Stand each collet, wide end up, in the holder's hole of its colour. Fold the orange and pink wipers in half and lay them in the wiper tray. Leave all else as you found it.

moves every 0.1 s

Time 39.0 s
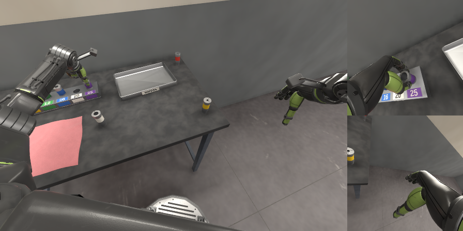C552 R596592329500600500524500597096t515488623i521606624m504606625r487607622l472604602e635557243 L387616394499600502561502421023t515474624i524436626m506436626r490457556l478458551e395574297 E510552

Lt499500500i500501500m500501500
Lt500502500i500498500m500498500
L500494498t500504500i500496500m500496500
L500483498t500509499i500488499m500489499r500501502l500501501
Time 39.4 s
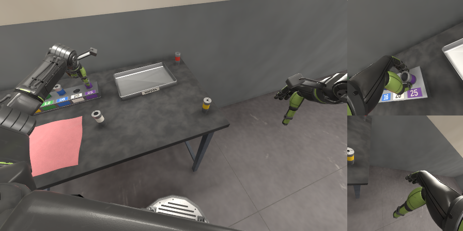C552 R596592329500600500524500597096t515488623i521606624m504606625r487607622l472604602e635557243 L387614394499600501561502421031t515478624i524432626m506432626r490457556l478458551e395574297 E510552

L502472498t500501500i500496500m500496500r500502503l501502502
L512467496500502500500t500510500i500488500m500488500r500502506l501502505
L524468494500504500500i500491500m500490500r500501504
L536480491500507500500e499496502
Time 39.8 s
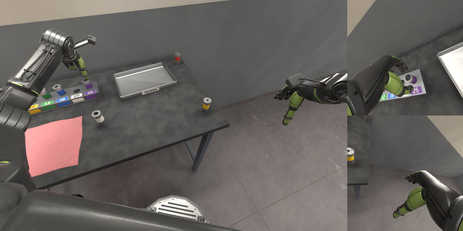C552 R596592329500600500524500597096t515488623i521606624m504606625r487607622l472604602e635557243 L395601393499600502558503418053t515487624i524419626m506419626r490460561l479461556e394570298 E510552

L545494489499509500500r500500502l500500502e499500499
L549500488499510500500r500500502
L550500489500510500500r500500502l500500502
L550500489500510500500r500500502
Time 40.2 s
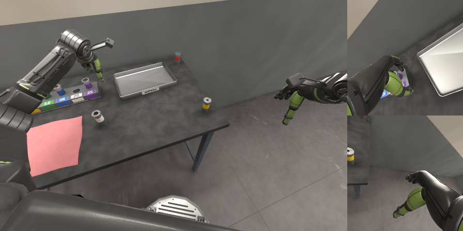C552 R596592329500600500524500597096t515488623i521606624m504606625r487607622l472604602e634557244 L416601388498600502545502411057t515489624i524418625m506417625r490460563l478461558e394571298 E510552

L550500488499510499500r500500502l500500502
L550500488499510499500r500500502
L549500489500510500500t500502500i500498500m500498500
L549500489500510500500r500500501e515504511
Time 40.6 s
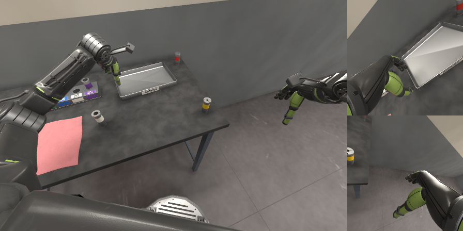C552 R596592329500600500524500597096t515488623i521606624m504606625r487607622l472604602e634557244 L439602383499600502530502405059t515490624i524417625m506416625r490460566l478461559e399575301 E510552

L550500488499510500500t500501500e516502512
L550499488499510499500
L549500489500510499500
L549500489500510500500
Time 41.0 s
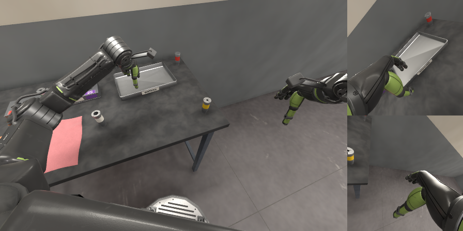C552 R596592329500600500524500597096t515488623i521606624m504606625r487607622l472604602e634557244 L461602379499600501515501401060t515491624i524416625m506415625r490460566l478461559e407577306 E510552

L549500488500510500500
L549499488500510500500
L549500489500510500500t500502500i500498500m500498500
L549500489500510499500
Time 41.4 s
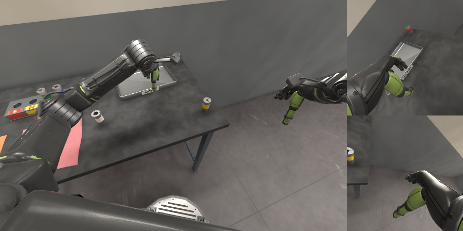C552 R596592329500600500524500597096t515488623i521606624m504606625r487607622l472604602e634557243 L483602374499600501500501400062t515491624i524415625m506414625r490460566l478461559e418579312 E510552

L549500488499510499500e529500511
L549500488500510500500e530498510
L548500489500510500500
L548500489500510499500
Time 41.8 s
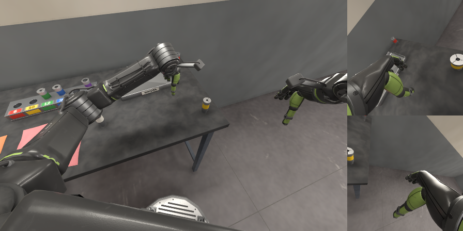C552 R596592329500600500524500597096t515488623i521606624m504606625r487607622l472604602e634557243 L505603370500600500484500401064t515492624i524414625m506414625r490460566l478461559e432579316 E510552

L549500489500510499500
L549499488500510500500
L548500488500510500500
L548500488500510499500e535495502
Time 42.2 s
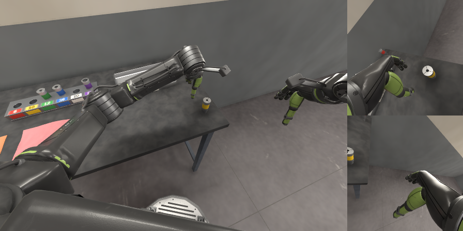C552 R596592329500600500524500597096t515488623i521606624m504606625r487607622l472604602e634557243 L527604365500600500469500405064t515492624i524414625m506414625r490460566l478461559e448578318 E510552

L546499489500510499500e534493501
L538499491500508499500e530494499
L528500492500506499500
L515499495
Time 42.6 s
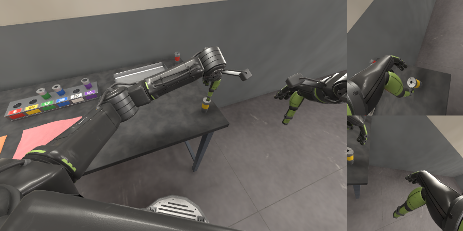C552 R595592329500600500524500597096t515488623i521606624m504606625r487607622l472604602e633557244 L543604361500600499459499409064t515492624i524414625m506414625r490460566l478461559e460576318 E510552

L503499498501501500500
hold
hold
hold
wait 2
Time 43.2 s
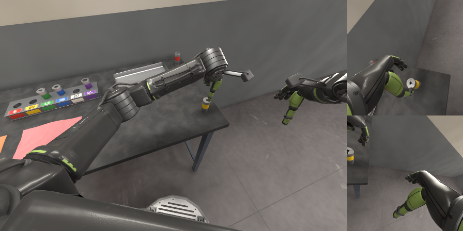C552 R595592329500600500524500597096t515488623i521606624m504606625r487607622l472604602e634557244 L543604362500600500459500409064t515492624i524414625m506414625r490460566l478461559e461576318 E510552

L498499500
hold
L498499499
hold
hold
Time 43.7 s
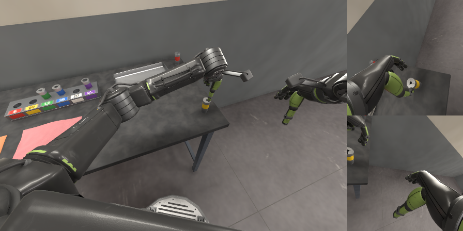C552 R595592329500600500524500597096t515488623i521606624m504606625r487607622l472604602e634557244 L543604362500600500459500409064t515492624i524414625m506414625r490460566l478461559e461576318 E510552

L494506498
L490514498
L490520498
L493523498t500495500i500505500m500505500
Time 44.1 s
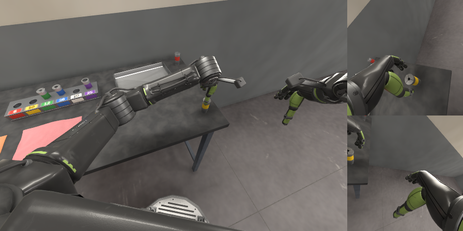C552 R596592329500600500524500597096t515488623i521606624m504606625r487607622l472604602e634557244 L540611361500600500459500409064t515492624i524414625m506414625r490460566l478461559e458580317 E510552

L496522499t501490500i500504500r500500499
L498518499t500495500i500504500r500500501
L499511499t500489500i500512500m500512500r500500501
L499504499t500490500i500512500m500512500r500500501
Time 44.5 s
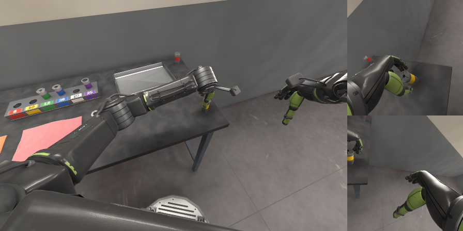C552 R596592329500600500524500597096t515488623i521606624m504606625r487607622l472604602e634557244 L540618361500600500459500409044t515482624i524424626m506423626r490460566l478461559e457584316 E510552

L499500499t500490500i500512500m500512500
Lt500490500i500512500m500512500
Lt500492500i500506500m500505500
L499499499t500502500i500506500m500501500
